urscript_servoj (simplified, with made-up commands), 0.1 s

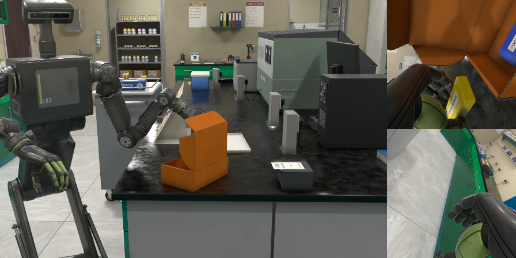R joints 58 60 -67 110 56 -42 6, 525 -199 141, 30 -2 -95, 67 71 20, 58, tips 14 10 124, 21 83 125, 4 83 125, -13 83 121, -27 85 109. L joints -2 18 35 131 2 -86 -31, 346 525 148, -3 62 -79, -99 -13 -7, 38, tips 15 -20 124, 22 -74 125, 4 -72 125, -12 -67 122, -28 -69 110. Torso joints 443. Base. Camera 1656 -556 600, -76 60 -25, 62 79 -1
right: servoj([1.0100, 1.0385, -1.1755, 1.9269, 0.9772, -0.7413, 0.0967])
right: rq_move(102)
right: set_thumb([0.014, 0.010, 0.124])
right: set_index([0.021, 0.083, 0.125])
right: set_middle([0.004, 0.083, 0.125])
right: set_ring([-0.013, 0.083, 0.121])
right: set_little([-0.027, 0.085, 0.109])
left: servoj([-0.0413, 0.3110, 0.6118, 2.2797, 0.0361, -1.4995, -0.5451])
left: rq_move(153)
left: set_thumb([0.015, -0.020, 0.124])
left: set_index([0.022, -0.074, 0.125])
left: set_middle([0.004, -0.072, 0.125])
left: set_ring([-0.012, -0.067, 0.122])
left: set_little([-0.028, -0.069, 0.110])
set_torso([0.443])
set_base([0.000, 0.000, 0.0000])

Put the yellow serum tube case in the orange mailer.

right: set_thumb([0.015, 0.010, 0.124])
left: servoj([-0.0284, 0.2854, 0.5015, 2.3467, 0.0250, -1.5353, -0.5529])
left: rq_move(192)
left: set_thumb([0.016, -0.037, 0.120])
left: set_index([0.021, -0.061, 0.123])
left: set_middle([0.004, -0.067, 0.124])
set_base([0.000, 0.000, -0.0002])
